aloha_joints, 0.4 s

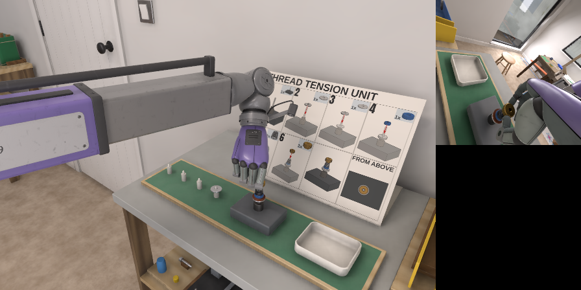R joints 4 86 238 -27 -112 132, 691 -134 101, 0 0 -100, -77 -64 0, 8, tips 17 28 104, 18 67 105, 6 36 86, -8 31 78, -18 32 70. Torso joints 651. Base. Camera 239 -523 531, 58 66 -48, 74 -67 -3
[0.072, 1.504, 0.238, -0.467, -1.956, 2.299, 0.09, 0.017, 0.028, 0.104, 0.018, 0.067, 0.105, 0.006, 0.036, 0.086, -0.008, 0.031, 0.078, -0.018, 0.032, 0.070, 0.651, 0.000, 0.000, 0.000]

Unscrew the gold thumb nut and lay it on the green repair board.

[0.064, 1.502, 0.230, -0.505, -1.914, 2.205, 0.05, 0.018, 0.029, 0.103, 0.019, 0.063, 0.103, 0.006, 0.034, 0.082, -0.008, 0.030, 0.074, -0.017, 0.031, 0.066, 0.651, 0.000, 0.000, 0.000]
